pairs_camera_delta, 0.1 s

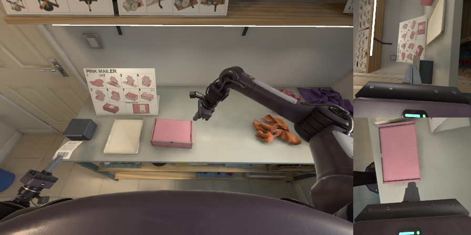R 101 4 685, -34 52 78, 8 -81 58, 0. L -545 192 597, 35 -76 54, -1 58 82, 0. Base. Head 0 54. Camera 1561, 0 -58 -81

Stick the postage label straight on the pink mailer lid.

R: position x=+0 y=-1 z=+2 rotation rx=-0.1 ry=+0.0 rz=+0.0 grip=+3 | L: position x=+39 y=-12 z=-15 rotation rx=-0.4 ry=+0.3 rz=+0.0 grip=-1 | base forward=+0 left=+0 turn_left=+0.0
